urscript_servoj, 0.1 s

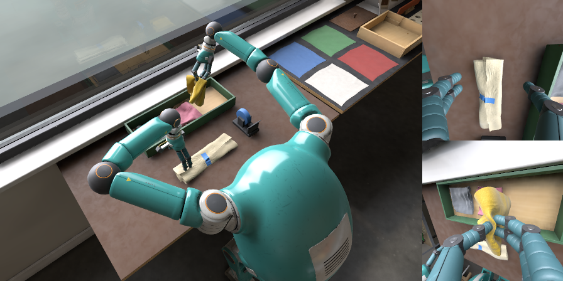R joints 116 44 -58 33 -78 96 -72, 692 -169 200, 0 43 -91, -1 -91 -43, 0, tips 0 -8 143, 12 9 145, -12 8 145. L joints 122 70 -83 122 -77 83 76, 426 141 134, -1 -1 -100, 100 -2 -1, 108, tips 0 63 146, 12 -62 147, -12 -62 147. Torso joints 375. Base. Camera -185 440 1119, 48 -37 -80, -63 -78 -2
servoj([2.0176, 0.7717, -1.0127, 0.5810, -1.3527, 1.6763, -1.2496]) # right
rq_move(255) # right
set_thumb([0.000, -0.008, 0.143]) # right
set_index([0.012, 0.009, 0.145]) # right
set_middle([-0.012, 0.008, 0.145]) # right
servoj([2.1232, 1.2202, -1.4407, 2.1226, -1.3412, 1.4422, 1.3280]) # left
rq_move(37) # left
set_thumb([0.000, 0.063, 0.146]) # left
set_index([0.012, -0.062, 0.147]) # left
set_middle([-0.012, -0.062, 0.147]) # left
set_torso([0.375])
set_base([0.000, 0.000, 0.0000])

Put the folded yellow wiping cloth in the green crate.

servoj([1.9631, 0.7668, -0.9722, 0.6111, -1.3108, 1.6191, -1.2440]) # right
set_thumb([0.000, 0.002, 0.139]) # right
set_index([0.012, 0.000, 0.141]) # right
set_middle([-0.012, 0.001, 0.142]) # right
servoj([2.1230, 1.2211, -1.4405, 2.1232, -1.3412, 1.4418, 1.3278]) # left
